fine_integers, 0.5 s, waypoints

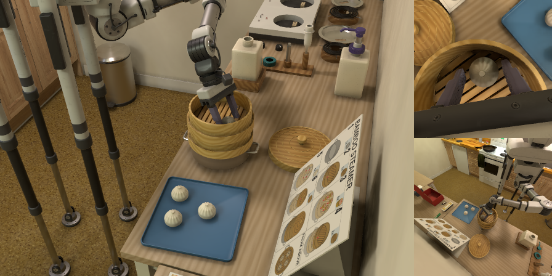R 608 -313 163, 32 -31 -89, -70 -72 0, 60. Base. Camera 537 -1369 972, 0 77 -64, 100 -3 -3
60840,-31277,16340,26836,-10914,6372,5980,0,0,0

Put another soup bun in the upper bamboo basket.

59807,-34760,23738,26973,-10833,6360,5980,-12,-11,0
